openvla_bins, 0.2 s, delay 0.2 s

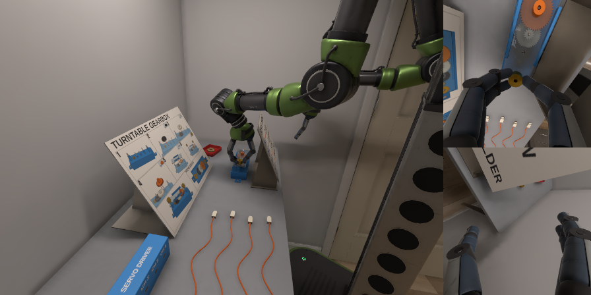R 308 -110 954, -64 52 56, -62 -78 1, 126, tips 0 -75 146, 12 74 147, -12 74 147. L 74 48 802, -2 92 40, 100 2 1, 15, tips 0 16 145, 12 -16 146, -12 -16 146. Base. Camera 443, 1 -92 -39

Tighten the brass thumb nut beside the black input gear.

128 128 128 128 128 128 255 128 128 128 128 128 128 128 128 128 128 128 128 129 129 128 0 128 128 128 128 128 128 128 128 128 128 128 128
